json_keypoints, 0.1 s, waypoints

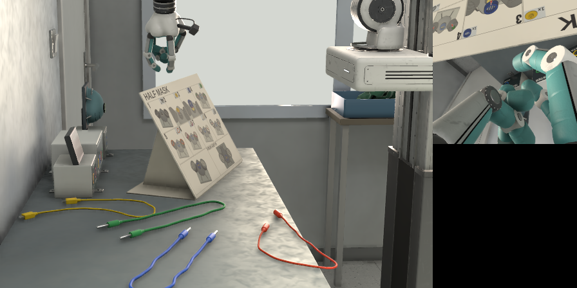R 602 -100 302, -3 -25 -97, 100 -9 -1, 25, tips 0 30 93, 26 -9 145, 16 23 146, 1 3 128, 17 5 110. Base. Camera 616 1827 515, -8 -97 -22, -100 8 1
{"arm": {"points": [605.5, -69.7, 418.5, 580.0, -98.1, 302.6, 624.4, -102.0, 302.4], "thumb": [0.0, 30.1, 93.4], "index": [26.3, -8.8, 145.5], "middle": [16.4, 22.6, 145.8], "ring": [1.0, 2.7, 127.6], "little": [17.3, 5.2, 110.4]}, "base": [0.0, 0.0, 0.000]}

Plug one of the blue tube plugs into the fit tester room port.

{"arm": {"points": [606.0, -69.4, 418.4, 577.3, -98.1, 302.7, 627.4, -101.9, 302.2], "thumb": [0.0, 27.8, 100.1], "index": [32.6, -10.2, 146.6], "middle": [20.3, 28.2, 146.9], "ring": [3.2, -4.6, 118.9], "little": [21.0, 7.3, 102.7]}, "base": [0.4, -0.3, -0.001]}
